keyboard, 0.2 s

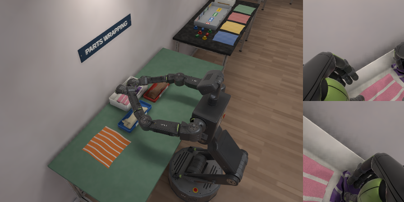R -217 1365 1444, -27 95 17, -80 -32 51, 14, tips 15 32 125, 21 61 126, 4 62 125, -12 62 122, -28 64 109. L -253 1263 1292, -5 93 36, 77 26 -58, 29, tips 15 -25 124, 21 -69 125, 4 -69 125, -13 -69 122, -28 -71 109. Base. Camera 1407, -1 73 69, 100 1 0

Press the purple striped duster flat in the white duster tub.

R> a1 f4 s2
